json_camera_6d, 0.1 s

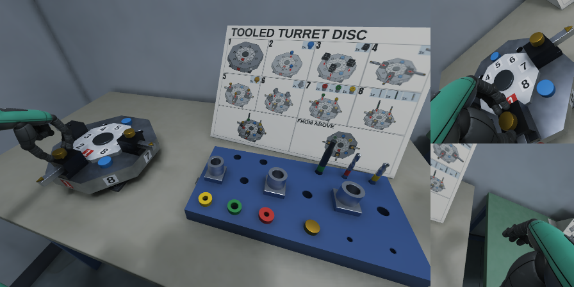R 476 -12 101, 4 76 65, 67 -50 55, 96, tips 15 -12 123, 21 106 124, 4 106 125, -13 107 122, -28 104 102. L -388 17 447, 4 77 64, -26 63 -73, 31, tips 15 -24 124, 24 -69 126, 6 -69 126, -10 -40 63, -22 -39 57. Base. Head 17 32. Camera 384, -5 -76 -65
{"right": {"position": [0.476, -0.012, 0.101], "rotation": [-0.740, -0.414, 0.530, 0.671, -0.499, 0.548], "gripper": 0.096, "thumb": [0.015, -0.012, 0.123], "index": [0.021, 0.106, 0.124], "middle": [0.004, 0.106, 0.125], "ring": [-0.013, 0.107, 0.122], "little": [-0.028, 0.104, 0.102]}, "left": {"position": [-0.388, 0.017, 0.447], "rotation": [0.964, 0.136, -0.229, -0.262, 0.627, -0.734], "gripper": 0.031, "thumb": [0.015, -0.024, 0.124], "index": [0.024, -0.069, 0.126], "middle": [0.006, -0.069, 0.126], "ring": [-0.010, -0.040, 0.063], "little": [-0.022, -0.039, 0.057]}, "base": [0.000, 0.000, 0.000], "head": [0.300, 0.555]}

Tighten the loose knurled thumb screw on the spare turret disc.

{"right": {"position": [0.476, -0.012, 0.101], "rotation": [-0.740, -0.414, 0.530, 0.671, -0.499, 0.548], "gripper": 0.096, "thumb": [0.015, -0.012, 0.123], "index": [0.021, 0.106, 0.124], "middle": [0.004, 0.106, 0.125], "ring": [-0.013, 0.107, 0.122], "little": [-0.028, 0.104, 0.102]}, "left": {"position": [-0.389, 0.005, 0.437], "rotation": [0.964, 0.136, -0.228, -0.262, 0.627, -0.734], "gripper": 0.030, "thumb": [0.015, -0.025, 0.124], "index": [0.024, -0.069, 0.126], "middle": [0.006, -0.069, 0.126], "ring": [-0.010, -0.040, 0.065], "little": [-0.021, -0.039, 0.058]}, "base": [0.000, 0.000, 0.000], "head": [0.299, 0.555]}
